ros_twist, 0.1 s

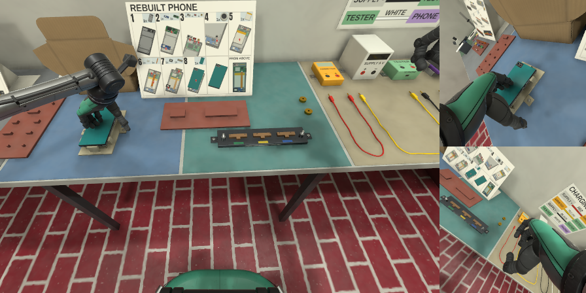R 433 -358 290, -1 0 -100, 98 17 -1, 24, tips 17 20 106, 16 73 108, 6 44 74, -10 40 66, -21 39 59. L 558 329 52, -2 -3 -100, -32 -94 4, 90, tips 15 6 124, 21 -99 126, 4 -99 126, -12 -100 121, -27 -97 106. Base. Head 0 45. Camera 139 -1 492, 60 0 -80, 0 -100 0

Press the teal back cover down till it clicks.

right_twist: {linear: {x: 0.000, y: 0.000, z: 0.000}, angular: {x: 0.00, y: 0.00, z: 0.00}}
right_gripper: {position: 0.024}
right_thumb: {thumb_x: 0.000, thumb_y: 0.000, thumb_z: 0.000}
right_index: {index_x: 0.000, index_y: 0.000, index_z: 0.000}
right_middle: {middle_x: 0.000, middle_y: 0.000, middle_z: 0.000}
right_ring: {ring_x: 0.000, ring_y: 0.000, ring_z: 0.000}
right_little: {little_x: 0.000, little_y: 0.000, little_z: 0.000}
left_twist: {linear: {x: -0.001, y: -0.001, z: 0.112}, angular: {x: 0.00, y: 0.00, z: 0.00}}
left_gripper: {position: 0.089}
left_thumb: {thumb_x: 0.000, thumb_y: 0.000, thumb_z: 0.000}
left_index: {index_x: 0.000, index_y: 0.000, index_z: 0.000}
left_middle: {middle_x: 0.000, middle_y: 0.000, middle_z: 0.000}
left_ring: {ring_x: 0.000, ring_y: 0.000, ring_z: 0.000}
left_little: {little_x: 0.000, little_y: 0.000, little_z: 0.000}
cmd_vel: {linear: {x: 0.000, y: 0.000}, angular: {z: 0.00}}
head: {pan: 0.00, tilt: 0.00}
